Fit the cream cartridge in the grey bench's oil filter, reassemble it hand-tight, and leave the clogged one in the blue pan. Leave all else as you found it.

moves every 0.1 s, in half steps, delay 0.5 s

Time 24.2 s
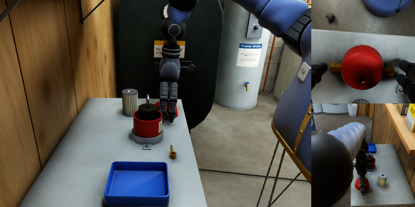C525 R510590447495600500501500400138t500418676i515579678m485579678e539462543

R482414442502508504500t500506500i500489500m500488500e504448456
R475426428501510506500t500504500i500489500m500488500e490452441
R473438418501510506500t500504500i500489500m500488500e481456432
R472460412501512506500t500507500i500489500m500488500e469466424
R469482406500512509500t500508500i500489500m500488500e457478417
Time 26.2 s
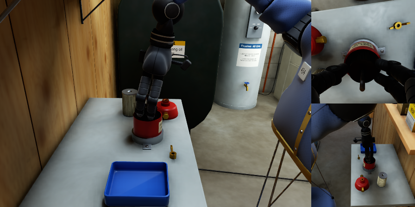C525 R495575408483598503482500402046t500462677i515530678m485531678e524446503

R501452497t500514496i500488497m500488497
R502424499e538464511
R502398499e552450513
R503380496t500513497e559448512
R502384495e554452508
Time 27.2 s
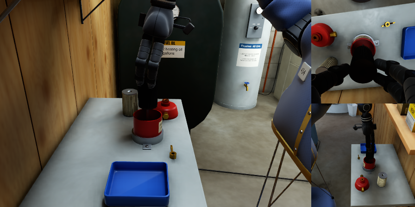C525 R495546408482598503482499402043t500464676i515530678m485531678e539432506

R497552400500482500500e447518419
R497560395499482503500e441528413
R497566393499480503500e442532410
R498568391498478501500e444536405
R498564397498480501500e451538410
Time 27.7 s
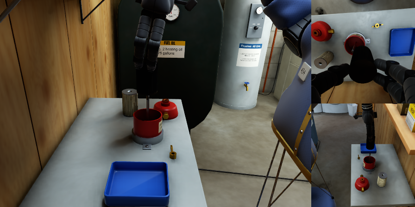C525 R494541394483599502490500400043t500464676i515530678m485531678e537428494

R498558406498482501500e459536417
R498546426498486501500e470532435
R499528450498492501500e480524461
R502514475496496502500e488514484
Re495506498
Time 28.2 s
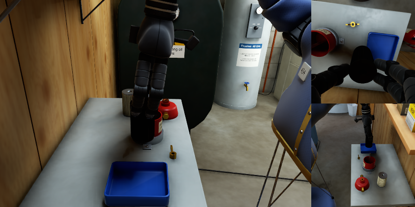C525 R492559366483599499509501400043t500464676i515530678m485531678e522436467

hold
R501498497
R501498497
hold
R502500499
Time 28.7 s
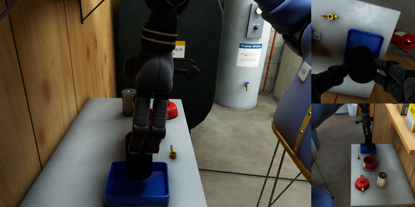C525 R492566354483599497516500401043t500464676i515530678m485531678e518440456

R501510497
R501524497
R501536497
R502540499t500509498i500492498m500492498
R504530498t500503500i500498500m500498500
R504516498t500499500i500501500m500501500
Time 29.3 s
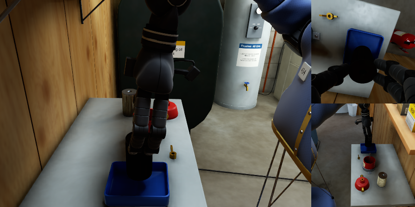C525 R492567354483598497516500401043t500464676i515530678m485531678e517441457

R502504499t500498500i500502500m500502500
Rt500497500i500503500m500503500
Rt500496500i500505500m500505500
Rt500488500i500515500m500514500
Rm500512500
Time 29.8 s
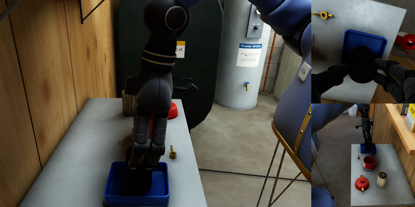C525 R492576354483599497516500401045t500463677i515530678m485531678e513446455

Rt500494500
R501486497
R502470499t500501500e514482502
R502448504
R501432513
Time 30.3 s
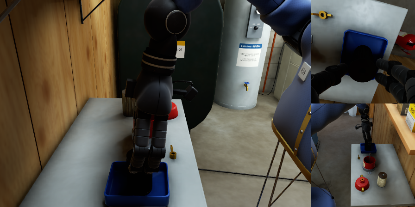C525 R492576354483598497516500401063t500455677i515540679m485541678e513446455

R497436537501502502500
R494452562501504502500
R490466591501506502500e525482587
R487472610501506502500e530484603
R488472620501506502500e534490615
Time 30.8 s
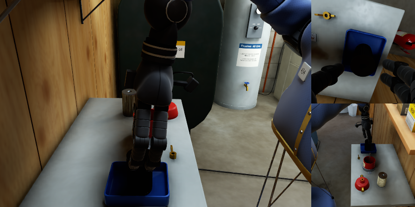C525 R492568355483598497516500401072t500451677i515547678m485546678e518440459

R486472621502506504500e536494615
R485480624502508504500e538502615
R487488623502508504500e540508609
R486496626502508504500e542514608
R486502626502508504500e542520608
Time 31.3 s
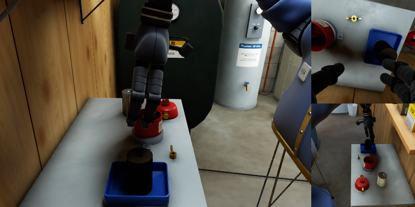C525 R489557378480598497512500401072t500451677i515547678m485546678e526435484

R486520621502508504500e534532601
R487538614502506504500e528542593
R488548607503506501500e524546584
R490548593503506501500e519544573
R492536568502504504500e515536555
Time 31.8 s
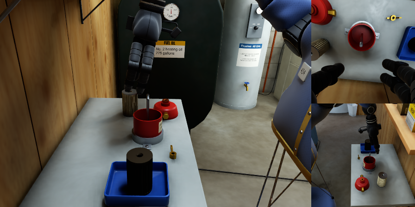C525 R485554413477597498505499400072t500451677i515547678m485546678e538438516

R498522543
R500510520503502501500
hold
hold
hold
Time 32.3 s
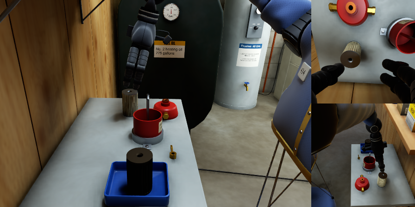C525 R482566442475597499500499400072t500451677i515547678m485546678e545448537

R504506498
R505516497
R498530496
R492538497t500504500i500496500m500496500
R490534498t500512500i500488500m500488500e483520501
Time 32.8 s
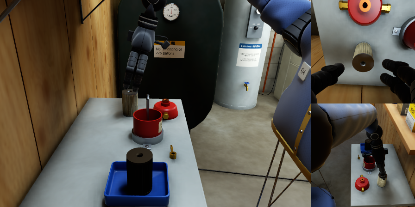C525 R481568447474597500499500400072t500451677i515547678m485546678e546450539

R495520498t500512500i500488500m500488500
R499506498t500512500i500488500m500488500
Rt500512500i500487500m500488500
Rt500502499i500499499m500499499
Rt500506498i500498498m500495498
